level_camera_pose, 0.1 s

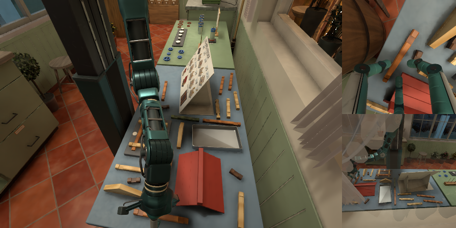R -53 603 157, 0 100 -1, 16 1 99, 43, tips 0 -30 152, 26 15 152, -26 15 152. Base. Camera 666, -2 71 70, 100 3 0
R487651289500600499516501599043t500500500i500500500m500500500 B500500500

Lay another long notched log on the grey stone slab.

R487652289500600499516501599043t500499500
